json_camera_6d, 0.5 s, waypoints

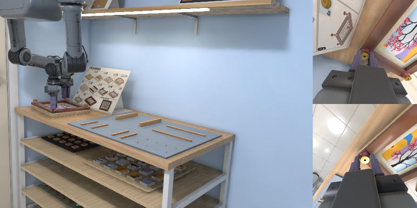R -573 13 1608, -6 98 18, -19 -19 96, 33. L -609 -50 1933, -6 98 18, -41 14 -90, 23. Base. Camera 402, 6 -98 -18
{"right": {"position": [-0.573, 0.013, 1.608], "rotation": [-0.980, -0.020, -0.198, -0.191, -0.187, 0.964], "gripper": 0.033}, "left": {"position": [-0.609, -0.050, 1.933], "rotation": [0.910, 0.130, -0.393, -0.409, 0.139, -0.902], "gripper": 0.023}, "base": [0.000, 0.000, 0.000]}

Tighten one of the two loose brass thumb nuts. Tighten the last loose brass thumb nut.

{"right": {"position": [-0.574, 0.013, 1.608], "rotation": [-0.986, -0.025, -0.164, -0.156, -0.193, 0.969], "gripper": 0.000}, "left": {"position": [-0.610, -0.050, 1.934], "rotation": [0.925, 0.125, -0.359, -0.375, 0.143, -0.916], "gripper": 0.038}, "base": [0.000, 0.000, 0.000]}
